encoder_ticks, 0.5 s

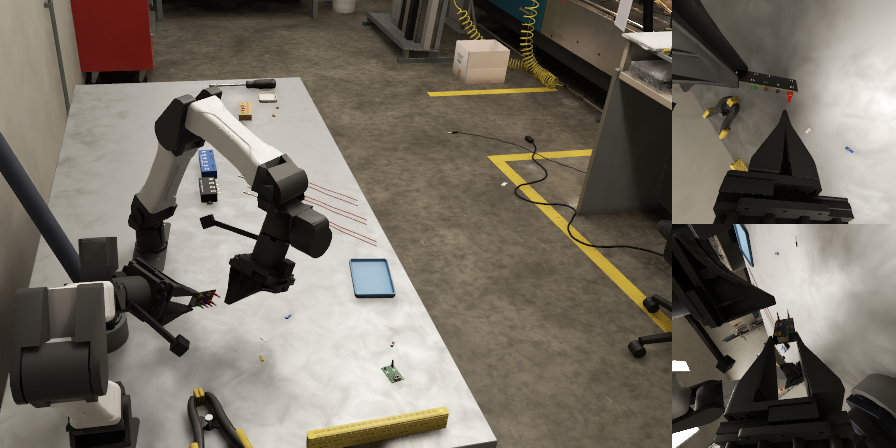R joints 94 -34 158 0 127 -58, 172 -40 109, 54 71 -45, -41 -25 -88, 29. L joints 47 29 80 73 63 9, 238 -13 91, -36 -29 -89, 53 72 -45, 0. Camera 275 -1005 865, 13 84 -53, 99 -12 5
3123,1660,3850,2049,3489,1388,29,2581,2381,2955,2877,2761,2146,0

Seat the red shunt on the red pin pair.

3123,1660,3850,2044,3490,1388,19,2581,2381,2958,2899,2761,2137,0
